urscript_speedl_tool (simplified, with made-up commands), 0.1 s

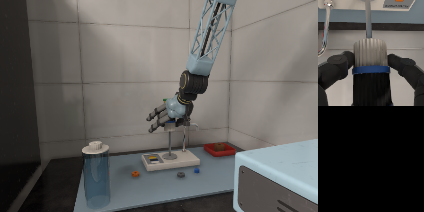R 49 211 950, -28 70 66, -95 -8 -31, 47, tips 0 -37 175, 30 94 176, 0 33 177, -30 95 177. Camera 415, 0 13 99, 100 1 0

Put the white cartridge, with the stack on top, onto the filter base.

speedl(in_tool([0.096, -0.008, 0.104, 0.00, 0.00, 0.00]), a=5)
rq_move(201)
set_thumb([0.000, 0.000, 0.000])
set_index([0.000, 0.000, 0.000])
set_middle([0.000, 0.000, 0.000])
set_ring([0.000, 0.000, 0.000])
